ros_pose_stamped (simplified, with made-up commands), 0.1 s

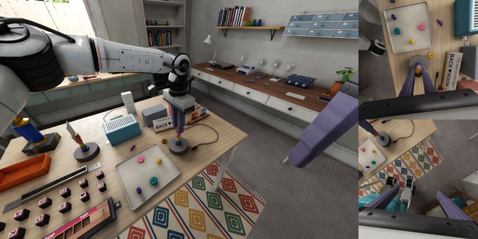R 287 -237 310, 0 0 -100, 0 -100 0, 128. L 531 54 129, 0 0 -100, 73 68 0, 23. Base. Head 6 38. Camera 155 9 474, 78 8 -62, 11 -99 0
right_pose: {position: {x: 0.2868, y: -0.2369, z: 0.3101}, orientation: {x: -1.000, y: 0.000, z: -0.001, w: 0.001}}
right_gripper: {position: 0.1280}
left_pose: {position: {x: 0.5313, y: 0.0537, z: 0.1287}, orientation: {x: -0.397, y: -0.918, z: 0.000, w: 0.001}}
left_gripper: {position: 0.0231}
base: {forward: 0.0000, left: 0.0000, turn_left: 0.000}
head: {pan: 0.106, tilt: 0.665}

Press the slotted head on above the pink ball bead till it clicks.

right_pose: {position: {x: 0.2873, y: -0.2369, z: 0.3099}, orientation: {x: -1.000, y: 0.000, z: 0.000, w: 0.001}}
left_pose: {position: {x: 0.5314, y: 0.0537, z: 0.1237}, orientation: {x: -0.397, y: -0.918, z: 0.001, w: 0.001}}
left_gripper: {position: 0.0000}
base: {forward: -0.0002, left: 0.0000, turn_left: 0.000}
